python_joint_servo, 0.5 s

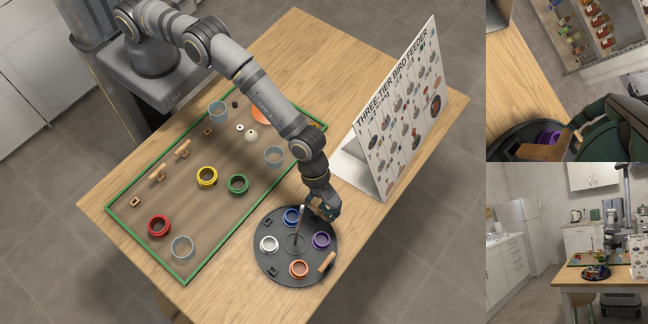R joints 0 69 -6 47 -10 34 0, 692 -58 93, -12 -26 -96, 99 1 -13, 38, tips 12 5 104, 13 73 105, 5 37 53. Torso joints 558. Base. Camera 811 -401 1001, -35 32 -88, 76 65 -7
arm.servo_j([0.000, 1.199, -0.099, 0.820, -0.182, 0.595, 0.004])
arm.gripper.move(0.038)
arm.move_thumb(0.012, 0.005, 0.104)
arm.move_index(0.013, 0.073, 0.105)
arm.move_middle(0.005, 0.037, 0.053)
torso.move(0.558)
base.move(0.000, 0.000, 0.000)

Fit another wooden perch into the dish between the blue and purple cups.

arm.servo_j([0.002, 1.224, -0.100, 0.809, -0.178, 0.584, 0.014])
arm.gripper.move(0.023)
arm.move_thumb(0.013, 0.014, 0.104)
arm.move_index(0.014, 0.063, 0.105)
arm.move_middle(0.005, 0.038, 0.053)
